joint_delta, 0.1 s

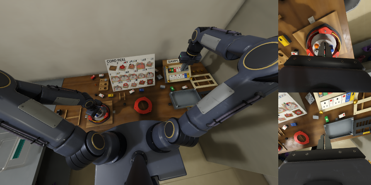R joints 16 15 2 89 -21 72 1, 439 -381 1117, 0 0 -100, -17 -98 0, 3. L joints 20 31 8 134 -67 26 -69, 309 253 889, 0 0 -100, -87 49 0, 3. Torso joints 590. Base. Camera 38 -11 1587, 49 -8 -87, -16 -99 0

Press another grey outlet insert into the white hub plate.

R500500500500500500500503 L508501501493505501487504 B500500500
